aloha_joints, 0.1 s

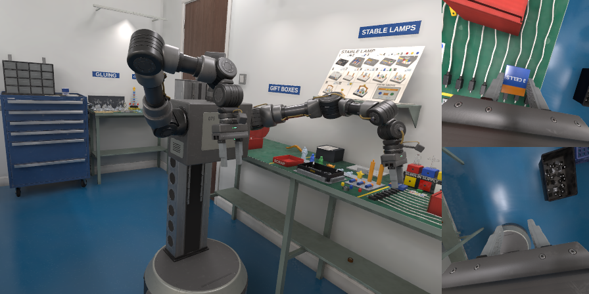R joints 138 31 -113 122 -71 24 -1, 468 -215 171, 21 0 -98, 0 -100 0, 50. L joints 111 28 -124 49 -67 23 -64, 727 416 78, 30 1 -96, 2 -100 0, 45. Torso joints 551. Base. Camera 1121 -776 418, -77 60 -23, 60 79 7
[1.940, 0.489, -2.171, 0.851, -1.167, 0.404, -1.123, 0.41, 2.414, 0.545, -1.977, 2.137, -1.235, 0.419, -0.019, 0.45, 0.551, 0.000, 0.000, 0.000]

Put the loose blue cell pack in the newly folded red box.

[2.031, 0.526, -2.136, 0.977, -1.249, 0.377, -1.080, 0.37, 2.414, 0.545, -1.977, 2.138, -1.235, 0.418, -0.019, 0.45, 0.551, 0.000, 0.000, 0.000]
